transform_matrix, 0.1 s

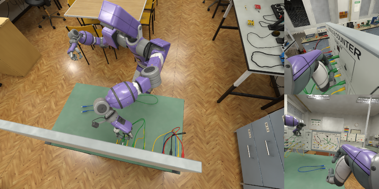R 377 -345 232, 22 62 -75, 88 20 42, 9, tips 18 30 106, 18 65 108, 6 43 74, -10 40 66. L 637 369 297, 37 18 -91, 45 -89 1, 0, tips 18 -35 107, 19 -56 109, 6 -45 63, -10 -43 56. Base. Camera 680 553 1018, -37 -32 -87, -59 80 -4
right matrix: -0.416 0.883 0.217 0.377 0.754 0.202 0.625 -0.345 0.508 0.423 -0.750 0.232; gripper: 0.009; thumb: 0.018 0.030 0.106; index: 0.018 0.065 0.108; middle: 0.006 0.043 0.074; ring: -0.010 0.040 0.066
left matrix: 0.811 0.451 0.373 0.637 0.412 -0.892 0.183 0.369 0.415 0.005 -0.910 0.297; gripper: 0.000; thumb: 0.018 -0.035 0.107; index: 0.019 -0.056 0.109; middle: 0.006 -0.045 0.063; ring: -0.010 -0.043 0.056
base: 0.000 0.000 0.000

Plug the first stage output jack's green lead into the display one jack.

right matrix: -0.416 0.883 0.217 0.378 0.754 0.202 0.625 -0.345 0.508 0.423 -0.750 0.231
left matrix: 0.838 0.396 0.375 0.641 0.366 -0.918 0.152 0.367 0.405 0.010 -0.914 0.298; thumb: 0.021 -0.059 0.090; index: 0.024 -0.033 0.090; ring: -0.010 -0.044 0.056
